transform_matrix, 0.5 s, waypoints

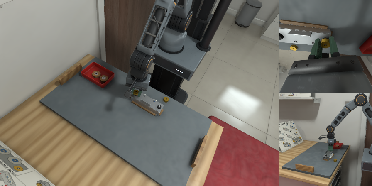R 472 23 75, 0 -1 -100, 32 -95 0, 24. Camera 948 244 726, -57 -25 -78, -52 84 12
matrix: 0.948 0.319 -0.003 0.472 0.319 -0.948 -0.005 0.023 -0.004 0.004 -1.000 0.075; gripper: 0.024

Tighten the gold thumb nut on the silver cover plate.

matrix: 0.824 0.566 0.004 0.473 0.566 -0.824 -0.003 0.023 0.002 0.004 -1.000 0.074; gripper: 0.039
